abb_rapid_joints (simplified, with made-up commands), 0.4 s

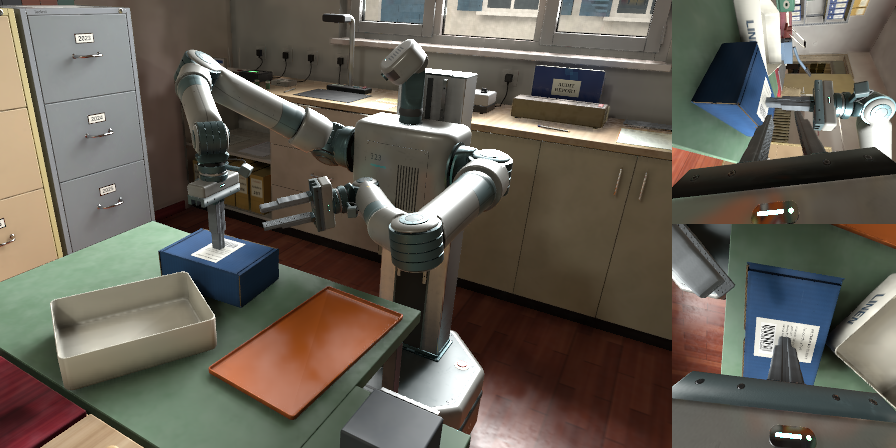R joints -49 140 51 110 116 -71 -40, 556 -249 841, 0 1 -100, 100 9 0, 0. L joints 87 4 -99 143 0 -98 13, 463 -174 897, 75 -64 -15, 21 2 98, 40. Torso joints 472. Base. Camera 1378 597 1401, -78 -49 -40, -54 84 3
T_ROB_R: MoveAbsJ [-49.1,139.7,50.6,110.5,115.9,-71.1,-40.2], v10, fine, tool0;
T_ROB_R: g_MoveTo 0.0;
T_ROB_L: MoveAbsJ [87.3,4.0,-98.8,142.7,0.2,-97.9,13.0], v10, fine, tool0;
T_ROB_L: g_MoveTo 40.2;
Set_torso [471.9];
Set_base [0.0,0.0,0.0];

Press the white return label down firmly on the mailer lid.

T_ROB_R: MoveAbsJ [-49.4,139.7,50.4,110.6,115.6,-70.7,-40.1], v20, fine, tool0;
T_ROB_L: MoveAbsJ [87.3,4.0,-98.8,142.6,0.2,-97.9,13.0], v10, fine, tool0;
